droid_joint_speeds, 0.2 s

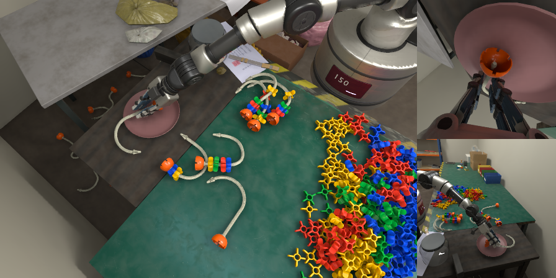R joints 36 80 41 -21 15 -1, 690 -510 45, 52 -49 -70, 38 87 -32, 20. Torso joints 7. Camera 920 -1 883, -31 -28 -91, -62 78 -3

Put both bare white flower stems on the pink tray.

[0.00, 0.00, -0.01, 0.00, 0.00, 0.00, 0.82, 0.000]
